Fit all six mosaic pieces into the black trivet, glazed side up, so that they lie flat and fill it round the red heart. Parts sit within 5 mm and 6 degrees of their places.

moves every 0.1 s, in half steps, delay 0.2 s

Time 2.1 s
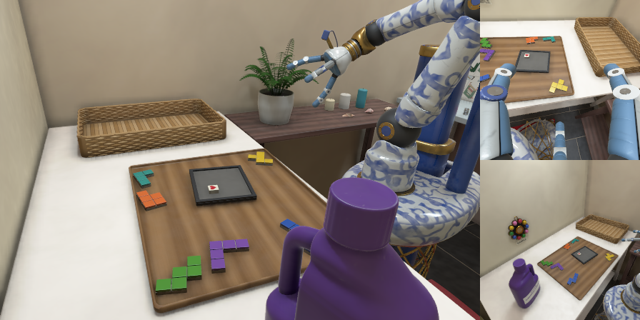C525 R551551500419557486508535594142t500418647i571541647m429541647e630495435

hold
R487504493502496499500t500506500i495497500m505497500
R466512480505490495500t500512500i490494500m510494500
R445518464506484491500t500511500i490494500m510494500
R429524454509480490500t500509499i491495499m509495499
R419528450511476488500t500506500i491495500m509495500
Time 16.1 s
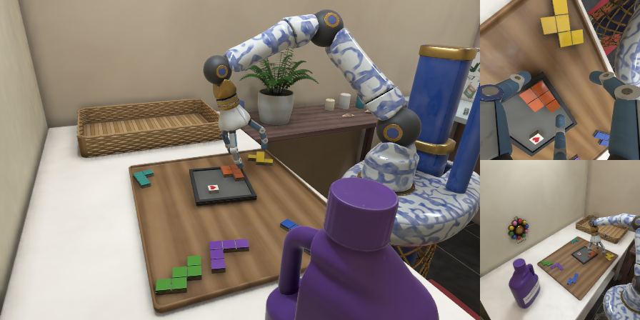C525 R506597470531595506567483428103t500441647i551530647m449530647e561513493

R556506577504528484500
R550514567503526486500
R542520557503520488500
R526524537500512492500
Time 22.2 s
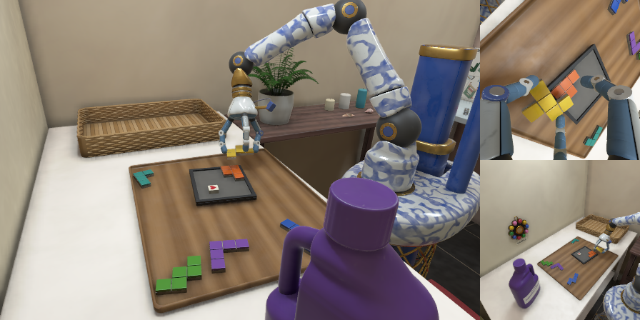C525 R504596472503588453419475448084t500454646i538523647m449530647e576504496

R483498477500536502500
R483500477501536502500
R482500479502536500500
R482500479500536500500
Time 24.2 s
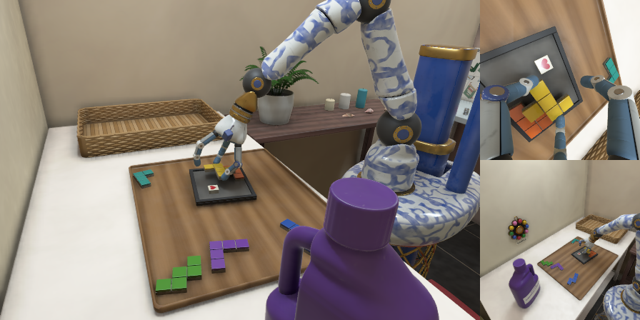C525 R483600450455588488430473566084t500454646i538523647m449530647e577496465

hold
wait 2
R500502500
R498506500
R500512500
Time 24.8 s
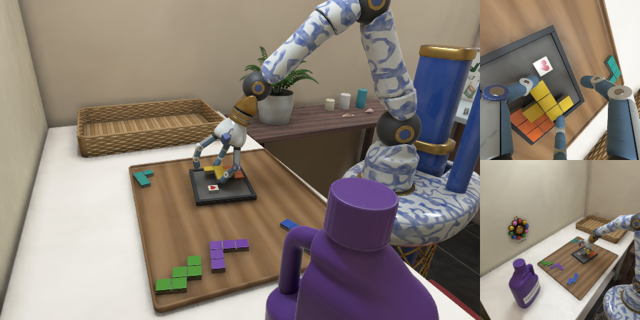C525 R483601450454588490432472568084t500454646i538523647m449530647e576496464

R500516500
R500516500
R500512500
hold
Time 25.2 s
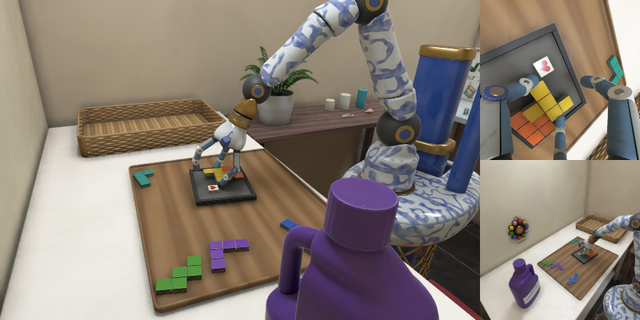C525 R483604450454588490432472568084t500454646i538523647m449530647e575497464

hold
hold
R502498499t500499500m505494500
R504498501t500501500m500500501
R502498500502502500500t500499500i501501500m499501500
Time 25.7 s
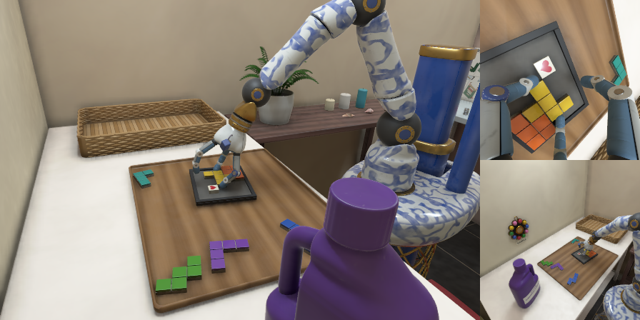C525 R483605449454588490432472568084t500454646i538523647m449530647e574497464

R500496500i502501500m498501500
R500496498500500500500t500499500i503502500m498501500
R500496502t500498500i503502500m498501500
R500490502t500489500i511506500m493503500
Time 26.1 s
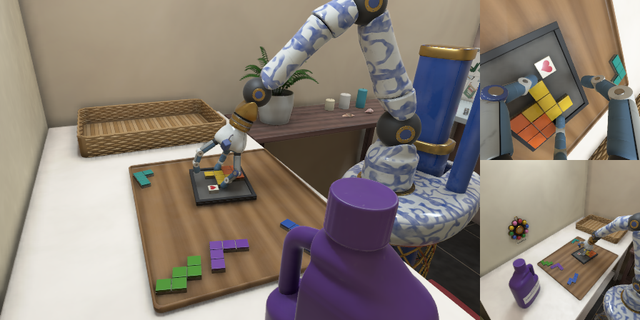C525 R483605449454588491432472568088t500452646i539523647m447531647e574497463

R500482500t500490500m495502500
R500472500m498501500
R500466500m501499500
R500476500m503498500
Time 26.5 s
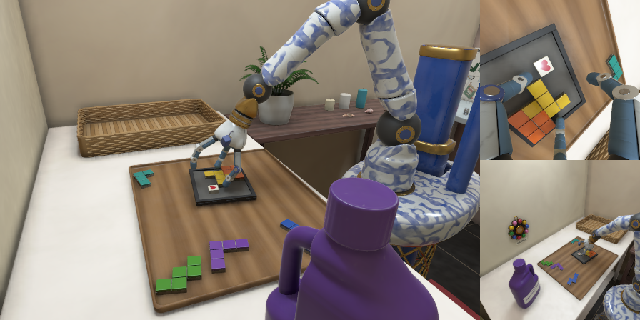C525 R483602450454588491432472568105t500442647i549529647m442534647e576496463

Rm504498500
Rm504498500
Rm504498500
R501498496m504498500
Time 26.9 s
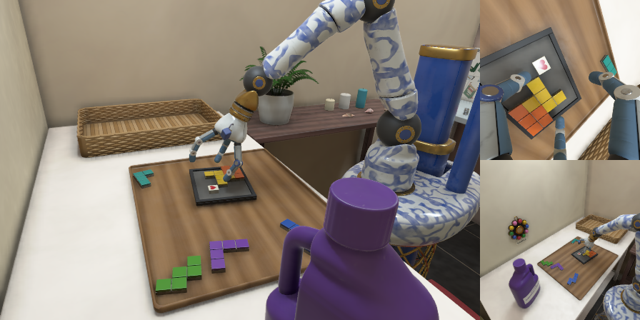C525 R483598450454588491432472568105t500441647i550529647m445532647e578495463

R504490476499502504500
R505482452496502509500
R507482426495504513500
R510486408492506517500
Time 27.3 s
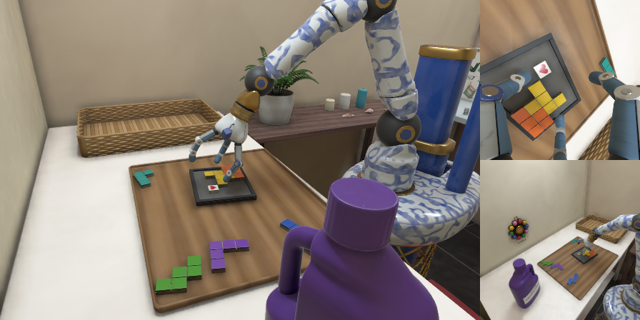C525 R484596446452587490433471569102t500441647i550529647m449530647e579495462

R510490399491506519500
R511494402494506517500
R510498408494506515500
R510500414494504515500
